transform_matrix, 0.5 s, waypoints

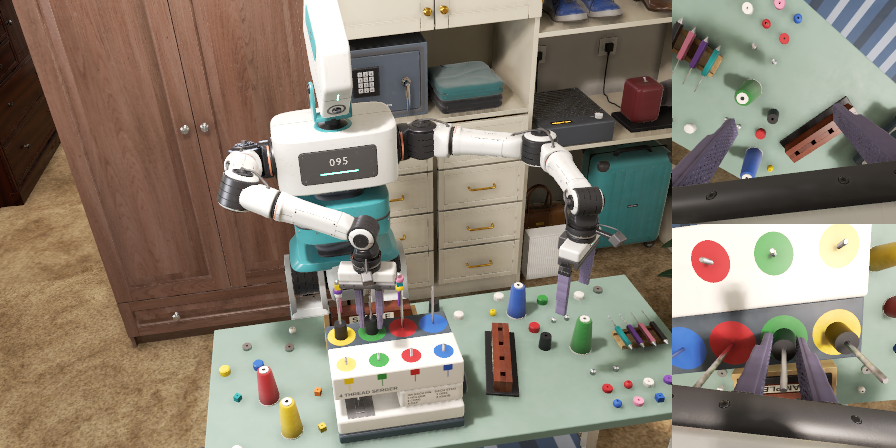R 470 19 221, 0 0 -100, -26 -97 0, 30. L 491 507 238, 0 0 -100, 70 -71 0, 128. Base. Camera 1663 -105 1270, -84 5 -54, 11 99 -9
right matrix: 0.965 -0.261 0.000 0.470 -0.261 -0.965 0.004 0.019 -0.001 -0.004 -1.000 0.221; gripper: 0.030
left matrix: 0.711 0.703 0.001 0.491 0.703 -0.711 -0.004 0.507 -0.002 0.003 -1.000 0.238; gripper: 0.128
base: 0.000 0.000 0.000

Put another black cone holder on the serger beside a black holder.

right matrix: 0.965 -0.262 -0.002 0.470 -0.262 -0.965 0.003 0.019 -0.002 -0.003 -1.000 0.219; gripper: 0.042
left matrix: 0.711 0.703 0.001 0.490 0.703 -0.711 -0.004 0.507 -0.002 0.004 -1.000 0.238
